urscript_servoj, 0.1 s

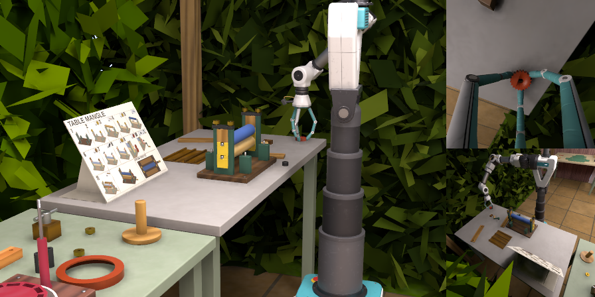R joints 67 94 -112 80 -79 46 -99, 277 -643 12, 0 0 -100, -16 -99 0, 41, tips 0 -27 198, 24 13 199, -23 13 199. Torso joints 475. Base. Camera -250 2086 634, 31 -92 -24, -95 -31 -1
servoj([1.1725, 1.6367, -1.9634, 1.4041, -1.3770, 0.7961, -1.7237])
rq_move(195)
set_thumb([0.000, -0.027, 0.198])
set_index([0.024, 0.013, 0.199])
set_middle([-0.023, 0.013, 0.199])
set_torso([0.475])
set_base([0.000, 0.000, 0.0000])

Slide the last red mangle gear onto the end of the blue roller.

servoj([1.1851, 1.6623, -1.9446, 1.4187, -1.3111, 0.8393, -1.7895])
rq_move(217)
set_thumb([0.000, -0.020, 0.197])
set_index([0.014, 0.007, 0.196])
set_middle([-0.013, 0.008, 0.196])
